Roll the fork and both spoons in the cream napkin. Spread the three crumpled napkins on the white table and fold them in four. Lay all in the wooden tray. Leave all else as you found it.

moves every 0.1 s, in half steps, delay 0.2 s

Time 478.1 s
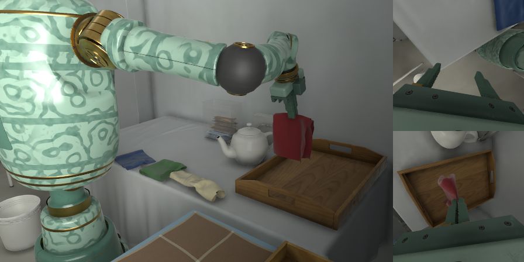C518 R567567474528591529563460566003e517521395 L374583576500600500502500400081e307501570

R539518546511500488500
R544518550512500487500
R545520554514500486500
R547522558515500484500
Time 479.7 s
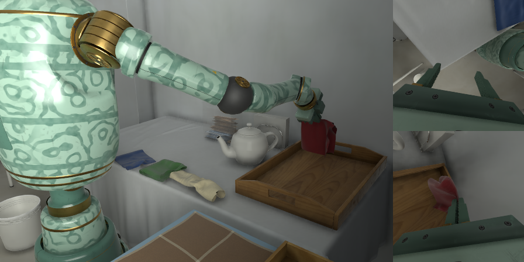C518 R603584517554562557543422545003e518542440 L374583576500600500502500400081e307501570

R512504511503500494500
hold
hold
R500498500
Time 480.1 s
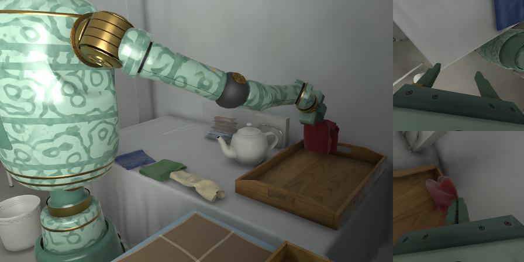C518 R607585522556558559540418542003e517541448 L374583576500600500502500400081e307501570

hold
hold
hold
hold
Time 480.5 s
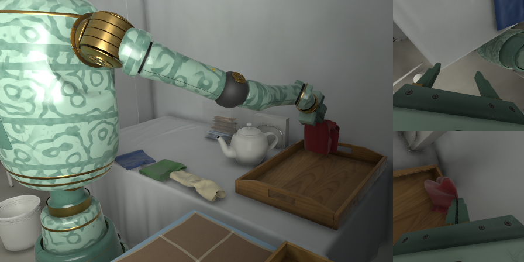C518 R607585522557557559539418542003e517541449 L374583576500600500502500400081e307501570

R500498497
R503498497
hold
R500498500
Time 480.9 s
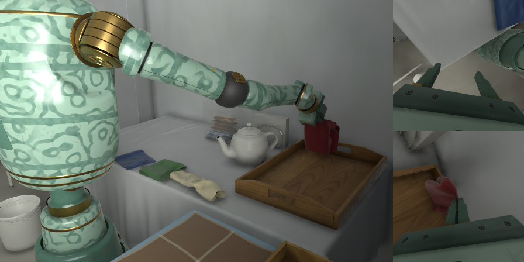C518 R607585522557557559539418542003e517541449 L374583576500600500502500400081e307501570

hold
hold
hold
hold
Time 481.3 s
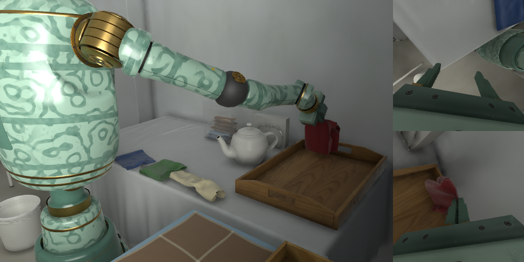C518 R607585522557557559539418542003e517540449 L374583576500600500502500400081e307501570

hold
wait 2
R499504499
R497512497
R496522496
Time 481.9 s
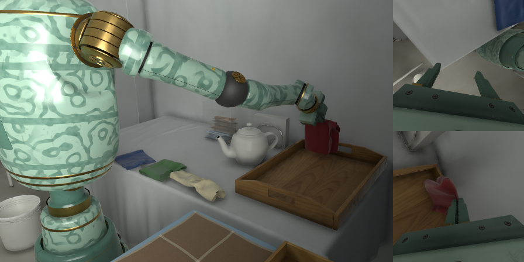C518 R607585522557557559539418542003e517540449 L374583576500600500502500400081e307501570

R494526494
R493530493
R491530492
R488526489500500503500
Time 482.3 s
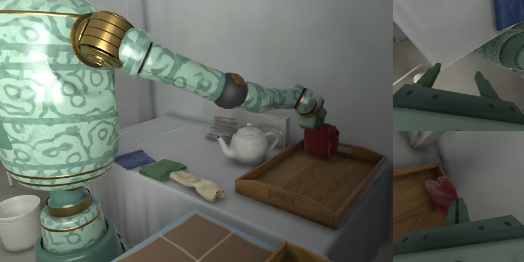C518 R607589521557557559539418542003e516542450 L374583576500600500502500400081e307501570

R487522485
R481522479497500503500
R477522475496500504500
R477522475496500504500
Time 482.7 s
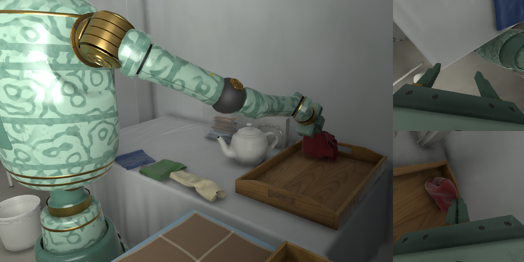C518 R604595519556558559540419542003e515545447 L374583576500600500502500400081e307501570

R478518476496500504500
R481512482496500504500
R487508488
R494504494
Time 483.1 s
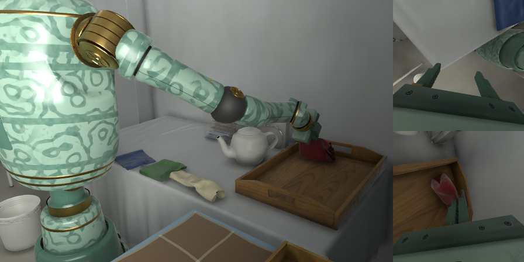C518 R600600514555561557543421544003e514549439 L374583576500600500502500400081e307501570

hold
hold
hold
R496502496
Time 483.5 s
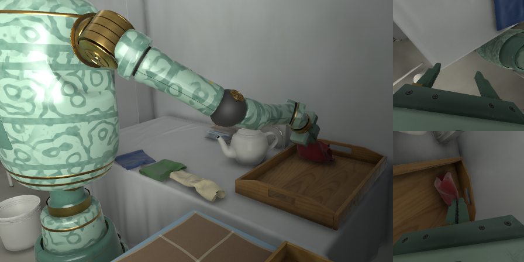C518 R598601512554563556544422545003e514550437 L374583576500600500502500400081e307501570

R491508492499500501500
R488516486497500503500
R484522485497500503500
R480528481496500504500
R481528479496498504500
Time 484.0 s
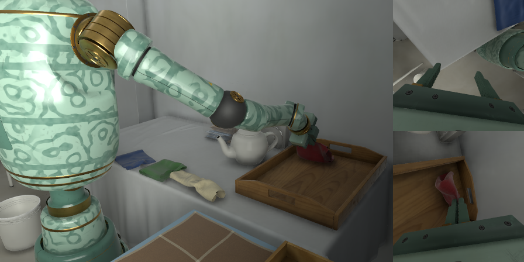C518 R597603510553564556544423546003e514550435 L374583576500600500502500400081e307501570

R483528481496500504500
R484526482496500504500
R484524485496500504500
R487524488496500504500
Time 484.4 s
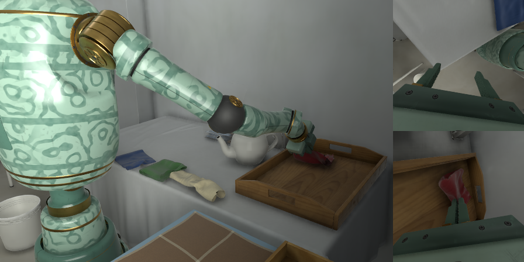C518 R593609506551567554547426548003e512552431 L374583576500600500502500400081e307501570

R488524489493500504500
R488522489494500506500
R488520489494500506500
R491520489496500504500
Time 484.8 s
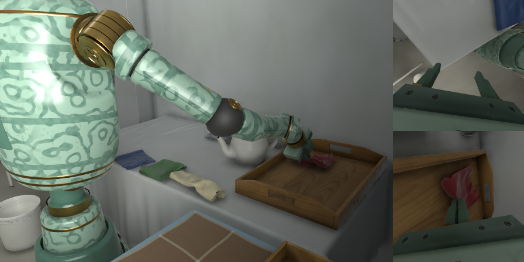C518 R590615504549571551549429551003e511554430 L374583576500600500502500400081e307501570

R493514493497500503500
R496508496497500503500
hold
hold
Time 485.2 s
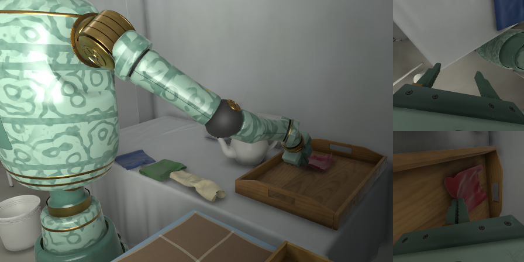C518 R588619502547574549551432553003e511554430 L374583576500600500502500400081e307501570

hold
hold
R499500499500500500513
hold
hold
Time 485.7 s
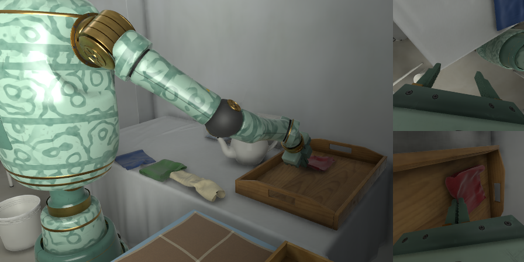C518 R588619501546574548552433553003e511554430 L374583576500600500502500400081e307501570

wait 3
R497498497
R493496493
R487494485
R484494482
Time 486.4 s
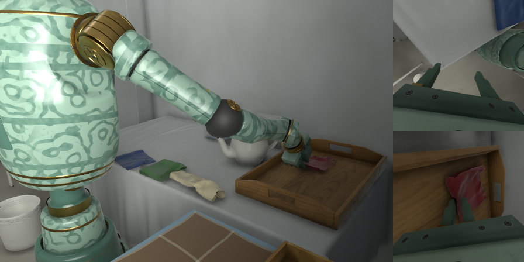C518 R588619501546574548552433554016e511554430 L374583576500600500502500400081e307501570

R483492481
R484488485
R486478489
R486470492499500501503
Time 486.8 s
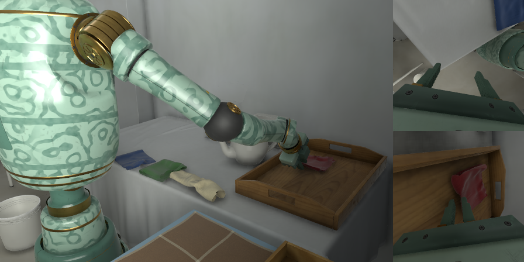C518 R585618498546575548552433554016e510554423 L374583576500600500502500400081e307501570

R483456495497500503500
R483446498496500504500
R483440500494498506500
R483442503494498506500
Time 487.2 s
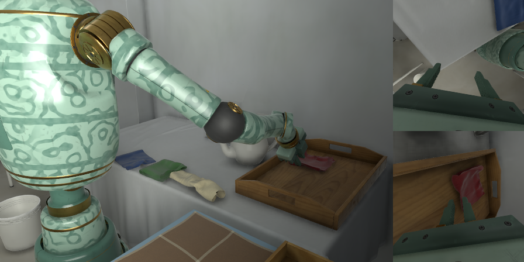C518 R581612496546575547552434554019e511552417 L374583576500600500502500400081e307501570

R486454503
R492468503497500503500
R496484502
hold
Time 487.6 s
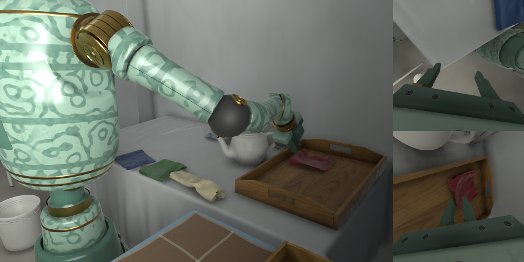C518 R578600496543578545554438557019e513548413 L374583576500600500502500400081e307501570

hold
hold
R493496493500500500507
R481494488499500501513
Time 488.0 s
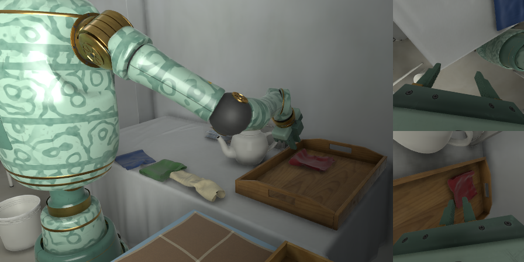C518 R577598496542579544554439557019e513547413 L374583576500600500502500400081e307501570

R467492477497500503500
R455492468496500504506
R450490463494500506500
R445490462493500507506
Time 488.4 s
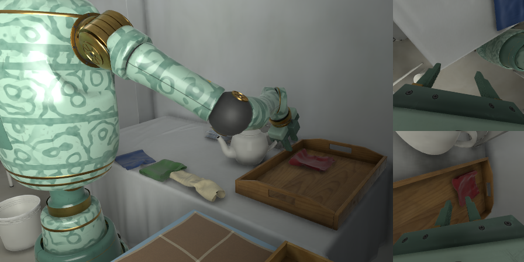C518 R572597493542580543555440558038e513546409 L374583576500600500502500400081e307501570

R445490462494500506500
R451492464494500506506
R463494473
R476496482497498503500
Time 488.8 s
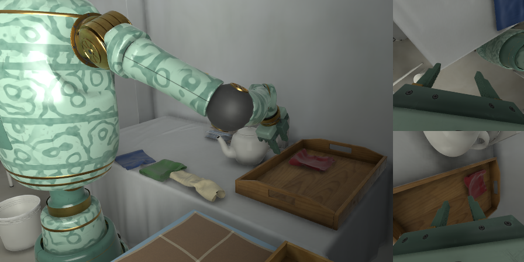C518 R561595485539583540558445560050e512540398 L374583576500600500502500400081e307501570

R486498492497498503500
hold
hold
hold
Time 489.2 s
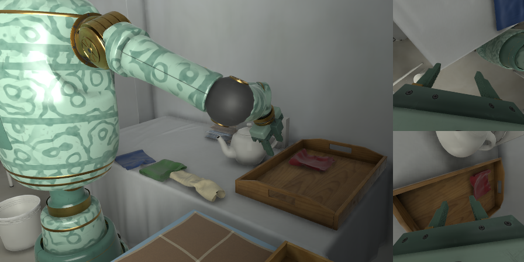C518 R556594482537585538558447562050e511536394 L374583576500600500502500400081e307501570

R493500499499500501503
R483502498497500503507
R467502496496500504500
R453504494494500506503
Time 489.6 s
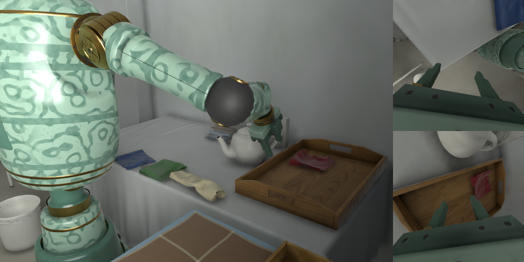C518 R555595482536585538559448562057e512536394 L374583576500600500502500400081e307501570

R440508493492500509500
R431508492489500512504
R422508492489500512500
R414510492488500513503
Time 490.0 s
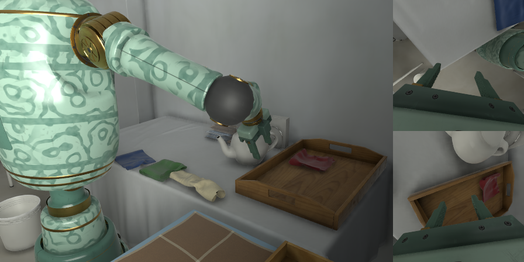C518 R545596480532589533561454564064e511535393 L374583576500600500502500400081e307501570

R409512491486500512500
R409510491485500513504
R409510491486500514500
R412510491488500513503
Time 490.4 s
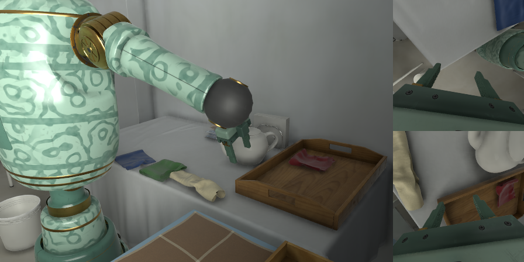C518 R526598479524594525565466568071e511536393 L374583576500600500502500400081e307501570

R418510490488500513500
R423508493489500512504
R433508494490500510500
R446506496492500509504
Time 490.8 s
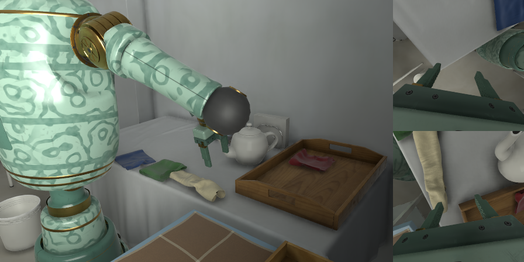C518 R508600477515598516568478570078e510541396 L374583576500600500502500400081e307501570

R462504497493498507500
R476504496
R487502499499500501500
hold
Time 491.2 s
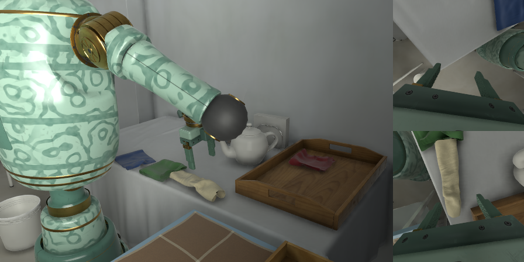C518 R498602476510599511568485572082e509545400 L374583576500600500502500400081e307501570

hold
hold
R500506500497502503500
R499514499496506504500
R496526499494510506500
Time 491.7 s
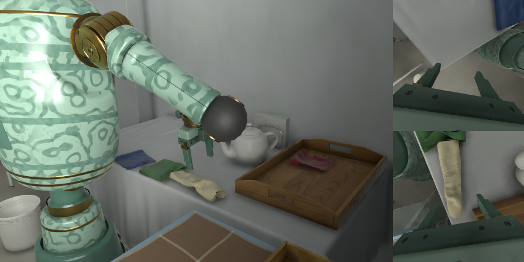C518 R497602476510599510568486572082e509546400 L374583576500600500502500400081e307501570

R493536499492514509500
R494542500490514510500
R494542500492514509500
R494540500493512507500
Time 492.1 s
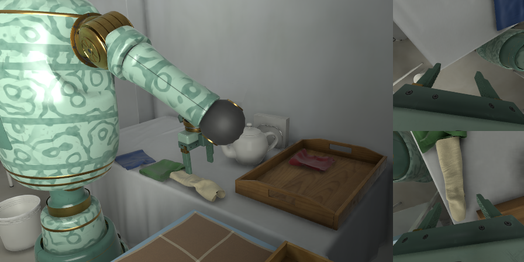C518 R496607476505600505574492567082e508549402 L374583576500600500502500400081e307501570

R496538499496508504500
R499534499
R499530499
R500528500
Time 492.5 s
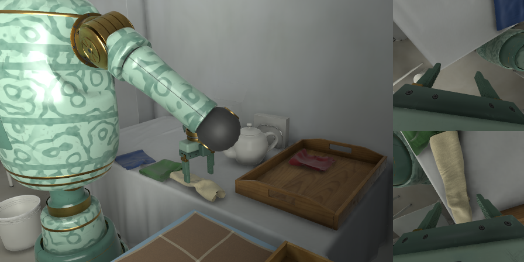C518 R495616476500600500579500561082e506553405 L374583576500600500502500400081e307501570

R500526500
R500520500
R499514499
hold
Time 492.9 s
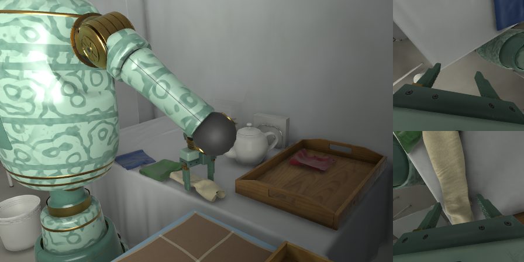C518 R495623476500600500580500561082e504556405 L374583576500600500502500400081e307501570

hold
hold
R500500500500500500497
hold
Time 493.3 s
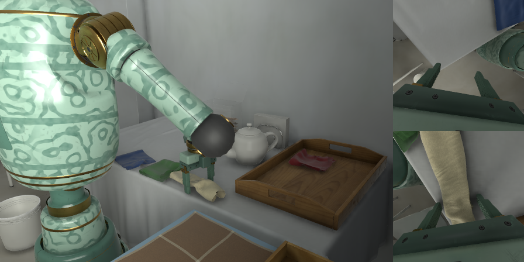C518 R495625476500600500580500561082e504556405 L374583576500600500502500400081e307501570

R500498500500500500497
R500498500500500500497
R500500500500500500497
R500500500500500500496
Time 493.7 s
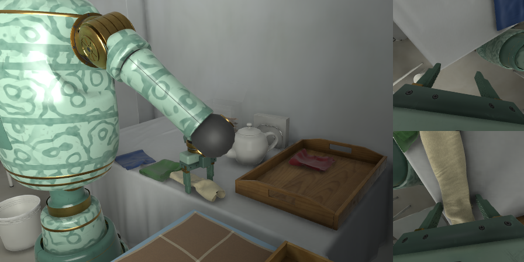C518 R495624476500600500580500561076e504556405 L374583576500600500502500400081e307501570

hold
R500498500500500500497
hold
R500500500500500500497
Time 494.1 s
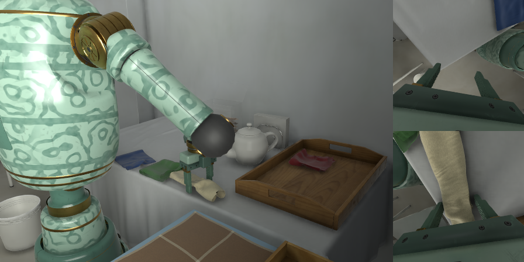C518 R495625476500600500580500561069e504556405 L374583576500600500502500400081e307501570

hold
R499500499500500500496
hold
R501498499500500500497
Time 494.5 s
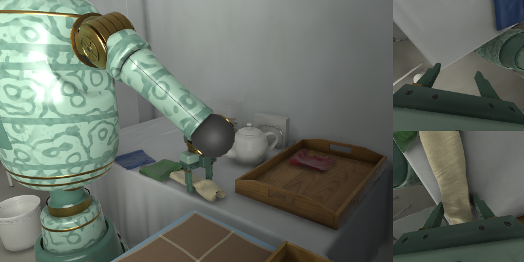C518 R495625476500600500580500561062e504556406 L374583576500600500502500400081e307501570

R500498500
R500500500500500500497
hold
R500500500500500500497
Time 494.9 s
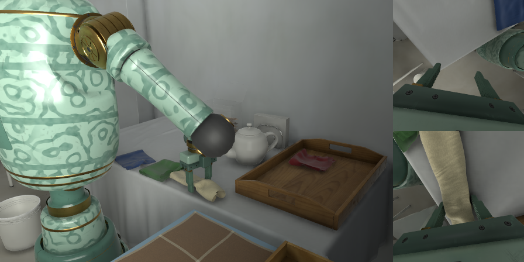C518 R495624476500600500580500561056e504556405 L374583576500600500502500400081e307501570

hold
hold
hold
hold
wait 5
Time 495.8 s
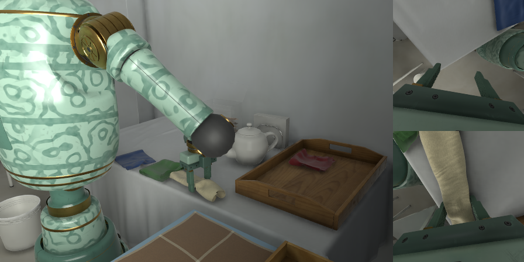C518 R495625476500600500580500561053e504556405 L374583576500600500502500400081e307501570

hold
hold
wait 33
R499498499500500500497
hold
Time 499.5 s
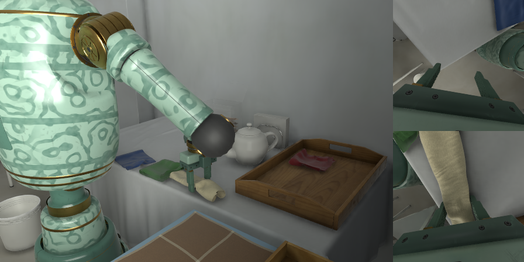C518 R495625476500600500580500561053e504556405 L374583576500600500502500400081e307501570

R500500500500500500497
R500500500500500500497
R500500500500500500497
R500500500500500500497
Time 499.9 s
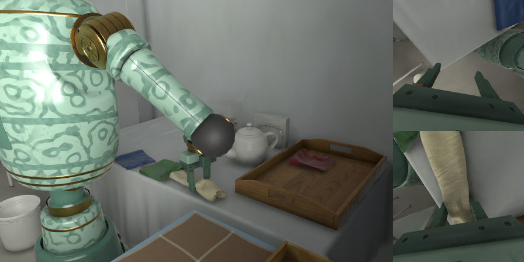C518 R495624476500600500580500561049e504556405 L374583576500600500502500400081e307501570

R500500500500500500497
hold
R499498499500500500497
hold
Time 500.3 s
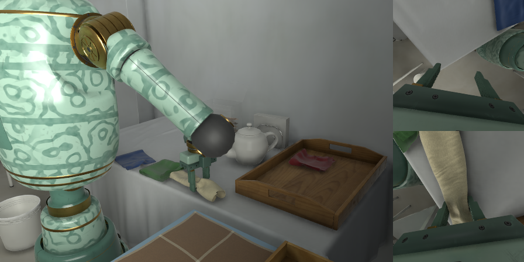C518 R495625476500600500580500561043e504556406 L374583576500600500502500400081e307501570

R501500499500500500497
hold
R500500500500500500497
hold
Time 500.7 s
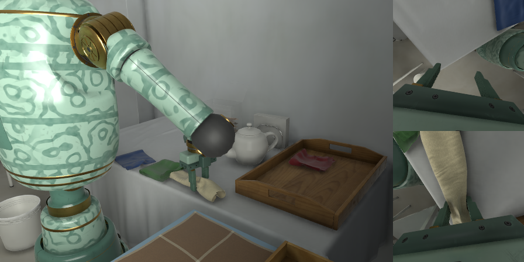C518 R495624476500600500580500561037e504556405 L374583576500600500502500400081e307501570

hold
hold
R500498500500500500497
hold
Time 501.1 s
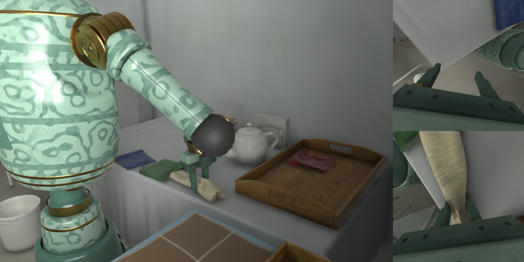C518 R495625476500600500580500561034e504556405 L374583576500600500502500400081e307501570

R500500500500500500497
hold
R499500499500500500497
hold
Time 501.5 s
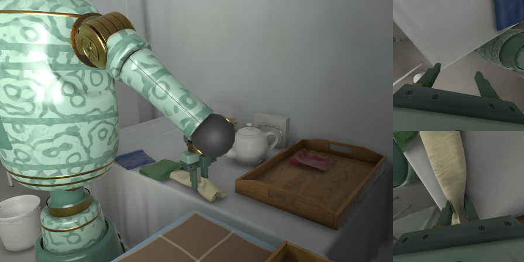C518 R495624476500600500580500561028e504556406 L374583576500600500502500400081e307501570

R500500500500500500497
R500500500
hold
hold
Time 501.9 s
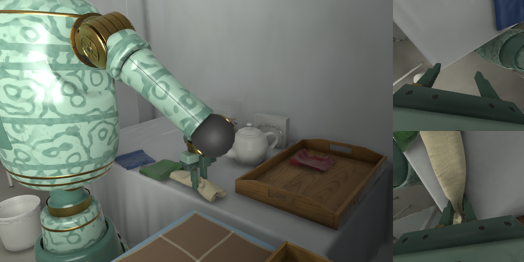C518 R495625476500600500580500561022e504556406 L374583576500600500502500400081e307501570

R501498499500500500497
hold
R500500500500500500497
hold
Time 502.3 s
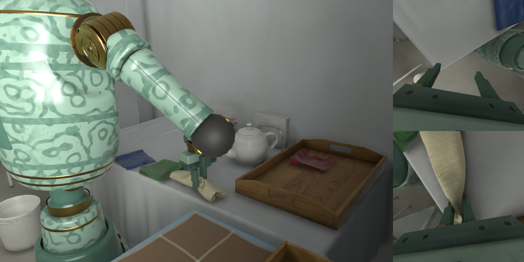C518 R495625476500600500580500561019e504556405 L374583576500600500502500400081e307501570

R499500499500500500497
hold
R500500500500500500497
hold
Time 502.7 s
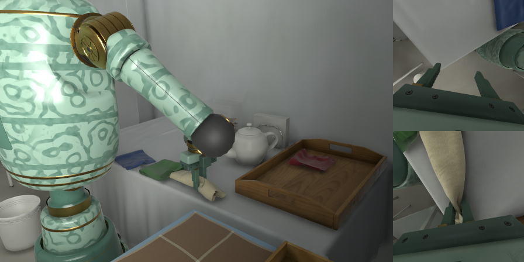C518 R495625476500600500579500561014e504556405 L374583576500600500502500400081e307501570

R500500500500500500497
hold
R499500499500500500497
hold
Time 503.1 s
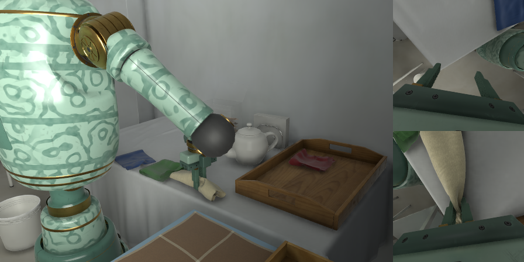C518 R495624476500600500579500561013e504556406 L374583576500600500502500400081e307501570

R499502499500500500497
R500500500500500500497
hold
hold
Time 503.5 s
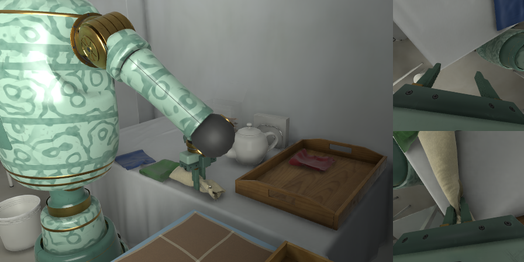C518 R495625476500600500579500561010e504556405 L374583576500600500502500400081e307501570

hold
hold
hold
hold
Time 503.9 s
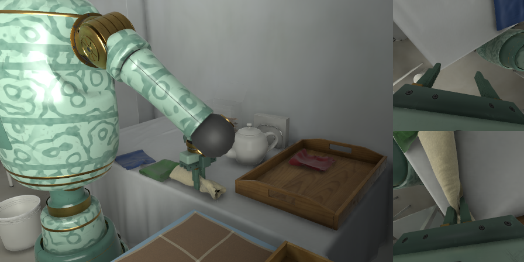C518 R495624476500600500579500561008e504556405 L374583576500600500502500400081e307501570

hold
hold
hold
hold
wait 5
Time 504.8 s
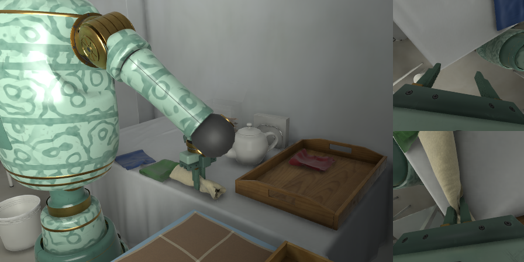C518 R495624476500600500579500561008e504556405 L374583576500600500502500400081e307501570

hold
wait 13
R501496499
R501492499
R501486499
